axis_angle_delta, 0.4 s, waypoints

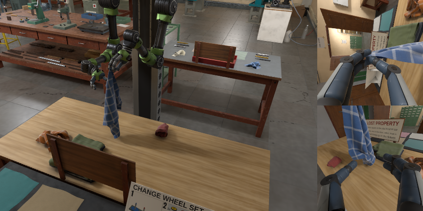R 515 -64 1061, 74 61 -27, 64 -77 0, 60, tips 0 -39 146, 12 38 147, -12 38 147. L 623 102 1261, 93 -15 -34, -35 0 -94, 0, tips 0 0 143, 12 -6 149, -12 -2 146. Base. Camera 1743 806 1832, -80 -29 -53, -36 93 3

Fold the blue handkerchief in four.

right gripper: 6.1; thumb: 0.0 0.0 0.0; index: 0.0 0.1 0.0; middle: 0.0 0.0 0.0
left position: 0.0 0.0 0.0; thumb: 0.0 -2.4 -1.7; index: 0.0 2.7 -1.6; middle: 0.0 2.1 -1.2
